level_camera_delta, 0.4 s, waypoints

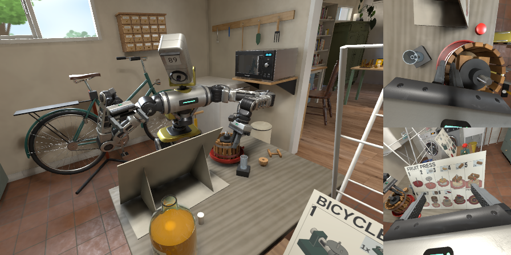R -255 276 740, 67 41 -62, -69 3 -72, 110. L 177 461 846, -34 93 -15, -41 0 91, 12. Base. Camera 570, -2 39 92, 100 6 0

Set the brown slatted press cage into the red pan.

R500500500 L500502501500500500515 B500500500
